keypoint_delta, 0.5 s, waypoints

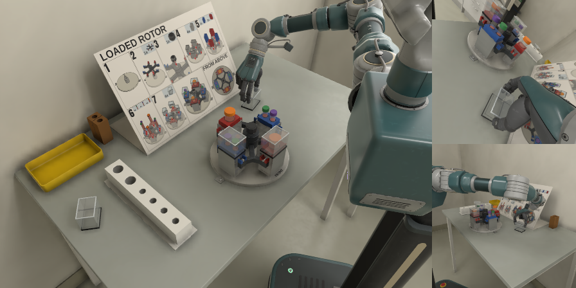R 119 755 1008, 0 100 -1, -50 0 -87, 60, tips 15 9 125, 23 84 126, 6 84 125, -10 40 65, -21 39 59. Base. Camera 1583, -1 71 71, 100 1 0

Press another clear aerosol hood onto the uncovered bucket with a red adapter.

R496416493495500485506500515t501523497i499487499m500486498r500500494l502500496 B500500500
